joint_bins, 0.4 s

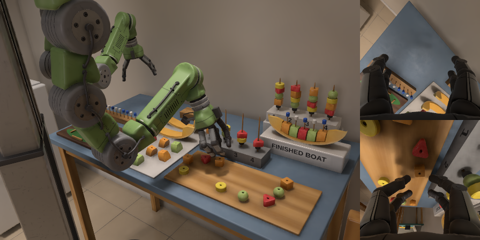R joints -20 -12 24 109 102 141 94, 442 -162 72, 26 -29 -92, 75 66 0, 36, tips 19 -26 147, 18 26 146, -18 25 147, -18 -26 146. L joints 45 -24 73 79 115 154 -128, 362 479 175, 15 14 -98, 94 -31 10, 126, tips 18 74 147, 18 -74 147, -18 -74 147, -18 74 147. Torso joints 718. Base. Camera 37 -910 583, 31 85 -43, 92 -38 -8

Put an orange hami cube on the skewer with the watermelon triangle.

134 132 113 127 152 101 140 73 128 128 128 128 128 128 128 128 128 128 128 128 128 128 128 128 128 128 128 255 128 128 128 128 128 128 128 128 128 128 128 128 128 128 128 128
